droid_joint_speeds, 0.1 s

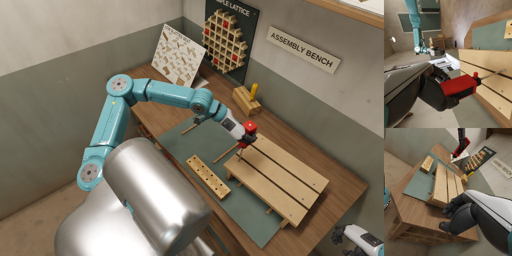R joints 90 81 -75 96 116 -71 -48, 452 -397 203, 0 0 -100, 51 86 0, 17, tips 15 30 124, 24 63 125, 7 63 125. L joints 116 41 -97 107 100 -32 -61, 540 32 315, 75 -24 -61, 34 94 4, 36, tips 15 -21 124, 24 -73 126, 6 -71 125. Torso joints 314. Base. Camera 21 -173 959, 47 44 -77, 68 -73 0

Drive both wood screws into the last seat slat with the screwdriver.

[0.00, -0.01, 0.00, -0.01, 0.00, 0.00, 0.00, 0.81, 0.000, 0.000, 0.000, 0.000, 0.000, 0.000, 0.000, 0.000, 0.000, -0.01, 0.00, 0.00, -0.01, 0.01, 0.00, -0.01, 0.79, 0.000, 0.000, 0.000, 0.000, 0.000, 0.000, 0.000, 0.000, 0.000, 0.000, 0.000, 0.000, 0.00]
